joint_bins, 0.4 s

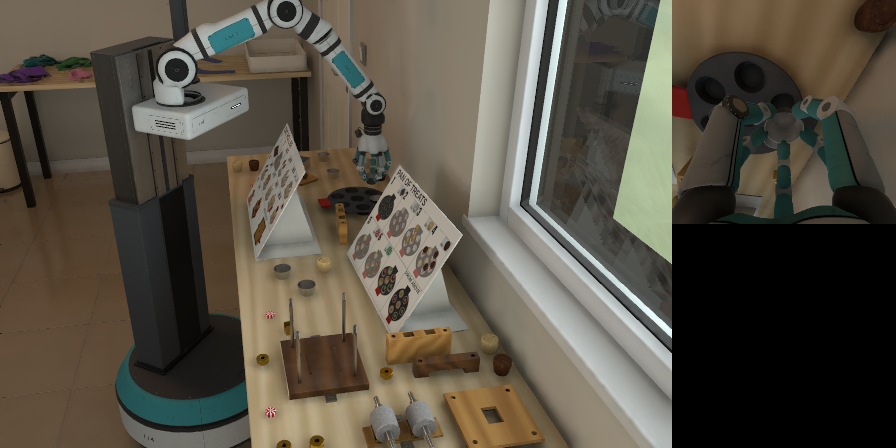R joints -37 59 83 0 37 39, 541 365 937, 0 0 -100, 100 -3 0, 42, tips 0 -29 146, 28 -9 146, 17 24 146, -17 23 146, -28 -9 146. Torso joints 872. Base. Camera 1280 -1492 1773, -38 80 -46, 91 42 0

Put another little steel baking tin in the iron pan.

128 137 124 128 124 128 44 128 128 128 128 128 128 128 128 128 128 128 128 128 128 128 128 128 128 128
